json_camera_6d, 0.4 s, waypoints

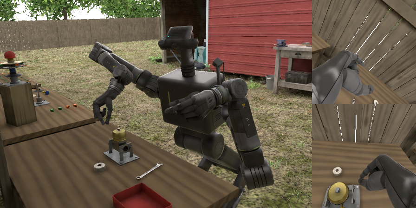R -209 71 1146, 16 97 -19, -96 11 -24, 0, tips 15 39 125, 16 54 126, 6 44 74, -10 40 66, -21 39 60. L 47 10 872, -94 24 26, 20 -23 95, 41, tips 15 -8 125, 15 -85 126, 6 -44 74, -10 -40 66, -21 -39 59. Base. Camera 1378, -4 -96 -28
{"right": {"position": [-0.209, 0.071, 1.146], "rotation": [0.213, -0.226, -0.951, -0.963, 0.114, -0.243], "gripper": 0.000, "thumb": [0.015, 0.039, 0.125], "index": [0.016, 0.054, 0.126], "middle": [0.006, 0.044, 0.074], "ring": [-0.010, 0.040, 0.066], "little": [-0.021, 0.039, 0.060]}, "left": {"position": [0.047, 0.010, 0.872], "rotation": [-0.290, -0.942, -0.170, 0.199, -0.233, 0.952], "gripper": 0.041, "thumb": [0.015, -0.008, 0.125], "index": [0.015, -0.085, 0.126], "middle": [0.006, -0.044, 0.074], "ring": [-0.010, -0.040, 0.066], "little": [-0.021, -0.039, 0.059]}, "base": [0.000, 0.000, 0.000]}

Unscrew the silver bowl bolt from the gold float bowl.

{"right": {"position": [-0.209, 0.071, 1.146], "rotation": [0.213, -0.226, -0.951, -0.963, 0.114, -0.243], "gripper": 0.067, "thumb": [0.015, -0.011, 0.123], "index": [0.016, 0.102, 0.125], "middle": [0.006, 0.044, 0.075], "ring": [-0.010, 0.040, 0.066], "little": [-0.021, 0.039, 0.060]}, "left": {"position": [0.047, 0.010, 0.872], "rotation": [-0.292, -0.941, -0.169, 0.199, -0.233, 0.952], "gripper": 0.041, "thumb": [0.015, -0.009, 0.125], "index": [0.015, -0.085, 0.126], "middle": [0.006, -0.044, 0.074], "ring": [-0.010, -0.040, 0.065], "little": [-0.021, -0.039, 0.059]}, "base": [0.000, 0.000, 0.000]}
